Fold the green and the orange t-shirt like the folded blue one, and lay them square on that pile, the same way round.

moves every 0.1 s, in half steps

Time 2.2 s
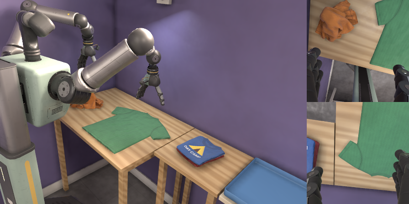C526 R510638540500600499416500554126t500425645i523574647m500574647r477574647e496548468 L412621603500600500583500445126t500576645i523426647m500426647r477426647e336539595

R497498499 L497498499
hold
R498496496500502500500
R501494493503504501500
R504492491503506501500
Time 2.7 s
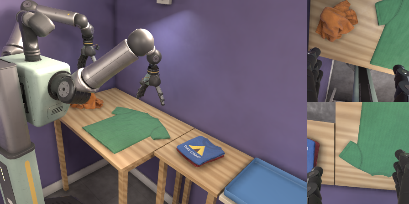C526 R510637540499600500417499556126t500425645i523574647m500574647r477574647e496548467 L412621603500600500583500445126t500576645i523426647m500426647r477426647e336538595

R504490487503508501500
R505490484505510502500e497500481
R509488482506512504500e497502472
R510486479507514505500e499506471
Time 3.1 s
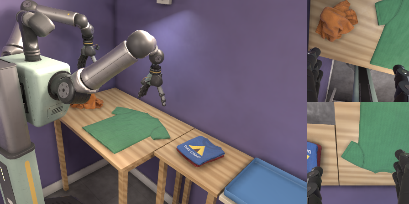C526 R513635536497600504422495562126t500425645i523574647m500574647r477574647e496549461 L412621603500600500583500445126t500576645i523426647m500426647r477426647e336538595

R510486475507516505500e498508465
R509486473508516507500e498510461
R509486473511518508500e499514458
R507488474512520510500e500518455
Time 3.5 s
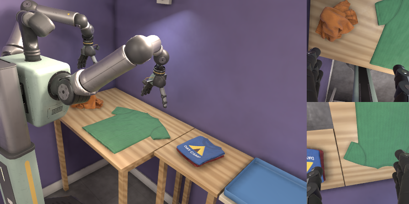C526 R515632531492599512432486572126t500425645i523574647m500574647r477574647e496552452 L412621603500600500584500445126t500576645i523426647m500426647r477426647e336538595

R504490473512520510500e500524455
R503492474513520512500e501528453
R497494477514520515500e501532453
R495496480513520518500e502538454
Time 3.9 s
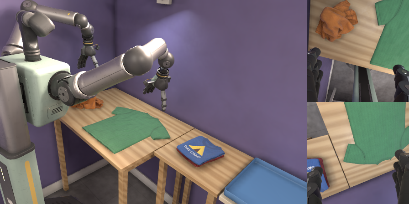C526 R516631526484596524446471579126t500425645i523574647m500574647r477574647e496558440 L412621603500600500583500445126t500576645i523426647m500426647r477426647e336538595

R492498484514518520500e503544456
R487498488516516519500e504548458
R484500495515516521500e507552461
R478502500517514525500e509558469
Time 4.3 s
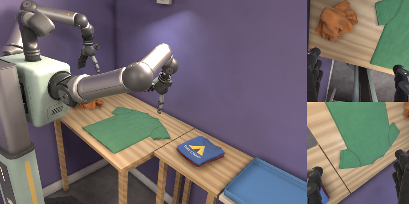C526 R514631524474589537462455581126t500425645i523574647m500574647r477574647e497569430 L412620603500600500583500445126t500576645i523426647m500426647r477426647e336538595

R473502509515512526500e511562472
R468502516515508526500e513564482
R466502521516504528500
R462500528516502528500e518568500
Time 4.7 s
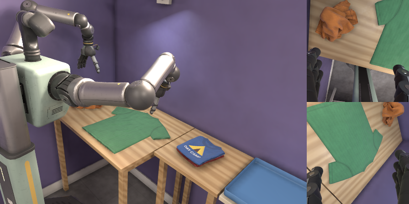C526 R507632528458576549478439576126t500425645i523574647m500574647r477574647e499583426 L412621603500600500584500445126t500576645i523426647m500426647r477426647e336539595

R459502534513500527500e522572509
R455506540513496525500e525570519
R454510547511492521500e530570534
R454516555511488517500e532568546
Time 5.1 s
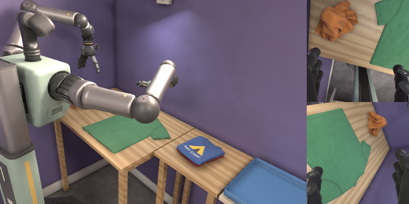C526 R498633537444563553487429570126t500425645i523574647m500574647r477574647e504598429 L412620603500600500584500445126t500576645i523426647m500426647r477426647e336539595

R451524563510486515500e532564555
R449528568506484513500e532554569
R445528570505480506500e530542579
R442532572503478501500e529530589
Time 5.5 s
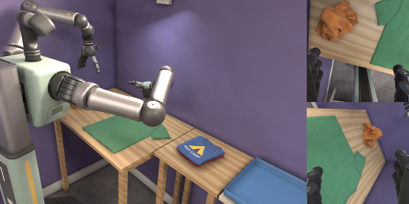C526 R487640552432556548483425564126t500425645i523574647m500574647r477574647e511610444 L412621603500600500583500445126t500576645i523426647m500426647r477426647e336539595

R437532570501478497500e526520592
R435530566500478491500e522506592
R435528562498476487500e517494597
R438526555496476484500e513482598
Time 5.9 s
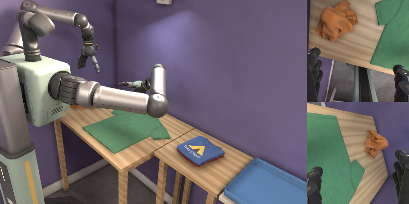C526 R473647566428561534467427560126t500425645i523574647m500574647r477574647e515611464 L412621603500600500584500445126t500576645i523426647m500426647r477426647e336538595

R444526548496476482500e507470595
R449526541496478478500e499464588
R458526537495478476500e497456589
R468524530493480472500e490446583
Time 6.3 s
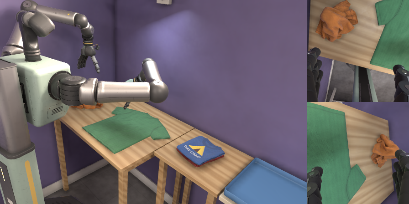C526 R464653575434573520446437556126t500425645i523574647m500574647r477574647e515604483 L412621603500600500583500445126t500576645i523426647m500426647r477426647e336538595

R479522524494482470500e486440574
R487520520496482469500e479444571
R499516516496484469500e476442564
R509512513495486467500e473438558
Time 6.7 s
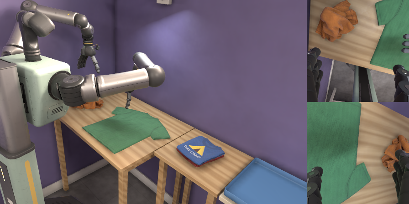C526 R463658579451587509426454550126t500425645i523574647m500574647r477574647e511591498 L411621603500600500583500445126t500576645i523426647m500426647r477426647e336538595

R517508512495490467500e471440550
R522504509496492469500e470440542
R530502507496492470500e469444536
R534496505497492472500e469448531
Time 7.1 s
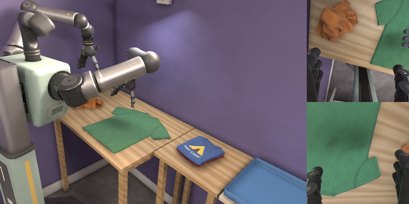C526 R469660581472596503415473545126t500425645i523574647m500574647r477574647e505578506 L411621603500600500583500445126t500576645i523426647m500426647r477426647e336539595

R533492504497494472500e470454529
R533490504496496475500e471458526
R532490502497498477500e472464521
R530488501498498479500e475468517
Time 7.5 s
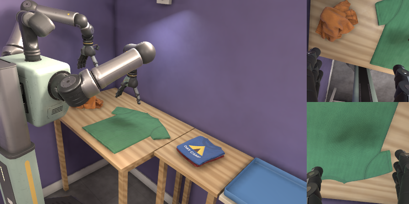C526 R477658582490599501410490543126t500425645i523574647m500574647r477574647e499568511 L411621603500600500583500445126t500576645i523426647m500426647r477426647e336538595

R527488500498498483500e479474515
R522488500498498487500e483480511
R515492499499498489500e485486510
R509494500501500493500e490490507
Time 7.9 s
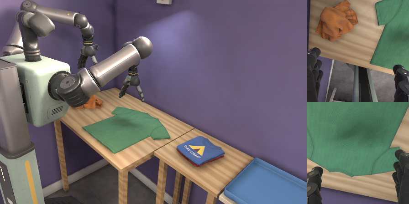C526 R482656583499600500409499542126t500425645i523574647m500574647r477574647e495563512 L411621603500600500583500445126t500576645i523426647m500426647r477426647e336539595

R504494500500500496500
R501496497
hold
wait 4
R496498497
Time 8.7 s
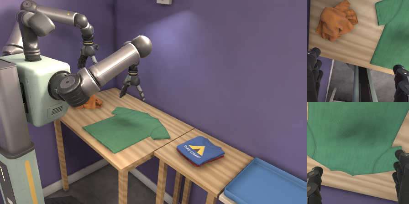C526 R482656583500600500409500542126t500425645i523574647m500574647r477574647e495562513 L411621603500600500583500445126t500576645i523426647m500426647r477426647e336538595

hold
hold
R497498499 L499502494
R495500503 L498506487500502500500
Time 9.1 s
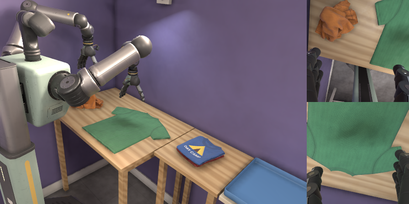C526 R482656583500600500409500542126t500425645i523574647m500574647r477574647e495562513 L412621603500600500583500445126t500576645i523426647m500426647r477426647e336538595

R492502506 L501514479500504500500
R491502509500498500500 L501520470500504500500
R490504512500496500500 L504524462500506500500
R487506515500496500500 L505528457499508498500
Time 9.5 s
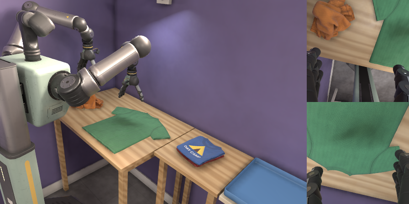C526 R480657585500600500408500540126t500425645i523574647m500574647r477574647e494563515 L412626596500600500581500441126t500576645i523426647m500426647r477426647e337540596

R487508518500496500500 L504534451499508498500
R485508519500496500500 L505536448500508500500
R483508520500496500500 L505540444500508500500
R482510522502496499500 L507542443500508500500
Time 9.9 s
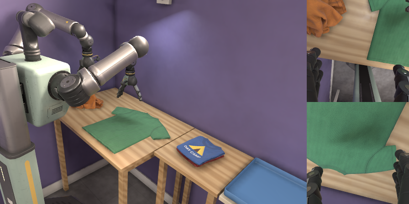C526 R477659590500600500407500537126t500425645i523574647m500574647r477574647e491564520 L414635585500600500577500437126t500576645i523426647m500426647r477426647e341542598

R482512522502496499500 L506544441500508500500
R481512525500496500500 L507546443499508498500
R481512525500494500500 L505548444499508498500
R481512525500494500500 L505546448500508500500e541512497
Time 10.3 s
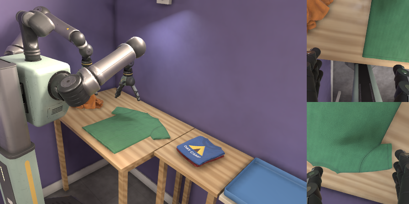C526 R473662596500600500406500534126t500425645i523574647m500574647r477574647e488566526 L416645573500600500573500432126t500576645i523426647m500426647r477426647e349546600

R482512522500496500500 L505542453500506500500
R483512520502496499500 L505540457500504500500
R483512520502496499500 L502538463499504498500
R483512520500496500500t500501500i500499500m500499500r500499500 L502538472t500498500i500502500m500502500r500502500
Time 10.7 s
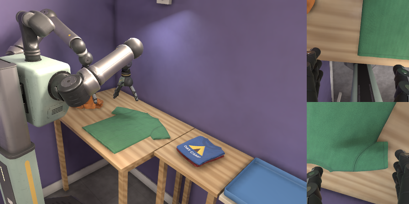C526 R470665600500600500405500531126t500425645i523574647m500574647r477574647e484569531 L417654565500600500571500430126t500576645i523426647m500426647r477426647e357549599

R485512519t500505500i500495500m500495500r500495500 L501536479t500495500i500505500m500505500r500505500
R487514518500498500500t500507502i500497501m500497501r500497501 L500534482t500493502i500504501m500504501r500504501
R485518519500496500500t500500499i500500499m500500499r500500499 L498534483t500499500i500501500m500501500r500501500
R485520519t500501499i500498499m500498499r500498499e480512523 L499536485t500498500i500502500m500502500r500502500
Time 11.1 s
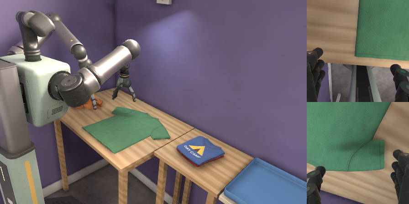C526 R466669605500600499404500529124t500429646i523571647m500571647r477571647e481571535 L417662562500600500571500430124t500571646i523430647m500430647r477430647e363553600

R485522519502498499500t500504499i500494499m500494499r500494499 L502536486t500495499i500506499m500506499r500506499
R483522520502496499500t500508500i500491500m500491500r500491500 L502538486t500492499i500509499m500509499r500509499
R481526521t500511500i500490500m500490500r500490500 L500540487t500490499i500510499m500510499r500510499
R484524521500498500500t500510500i500490500m500490500r500490500 L500538487t500491500i500510500m500510500r500510500
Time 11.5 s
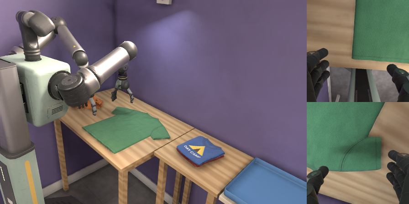C526 R463675610500600500404500527105t500437645i523560647m500560647r477560647e477575540 L418671559500600500571500430104t500562645i523441646m500441646r477441646e369558600

R483526520500496500500i500489500m500489500r500489500 L500536487t500493500i500511500m500511500r500511500
R485526519t500506499i500488500m500488500r500488500 L498536487t500494500i500511500m500511500r500511500e526520494
R487524518502498499500t500506499i500488500m500488500r500488500 L499534489t500494499i500512500m500512500r500512500
R486524516t500507499i500489500m500489500r500489500 L501532488500502500500t500493499i500506500m500506500r500506500
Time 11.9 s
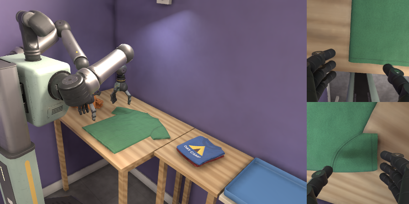C526 R460680614500600500403500525084t500445645i523547646m500547646r477547646e472579545 L418679557500600500571500430084t500555645i523453646m500453646r477453646e375562600

R486524516500498500500t500508500i500495500m500495500r500495500 L499532489t500492499i500506500m500506500r500506500
R487522515500496500500t500509500i500495500m500495500r500495500 L500530491t500491500i500506500m500506500r500506500
R488518513t500510500i500495500m500495500r500495500 L499524494t500490500i500509500m500509500r500509500
R489516510t500510500i500493500m500493500r500493500 L498522492t500490500i500511500m500511500r500511500
